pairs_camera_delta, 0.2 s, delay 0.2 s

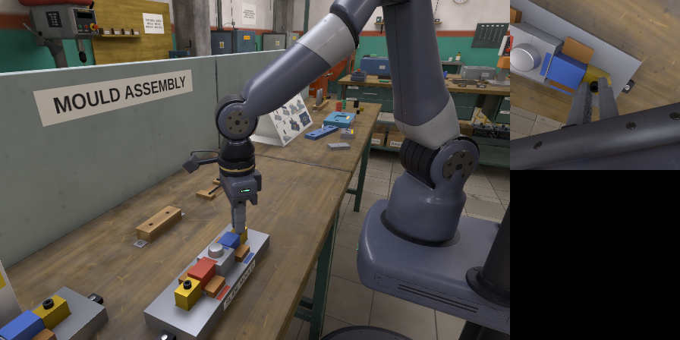R -34 112 612, 0 91 40, -31 -38 87, 12. Base. Camera 423, 1 -91 -41

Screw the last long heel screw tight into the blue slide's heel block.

position x=-1 y=-1 z=+0 rotation rx=+0.2 ry=+50.3 rz=+22.6 grip=-12 | base forward=+0 left=+0 turn_left=+0.0
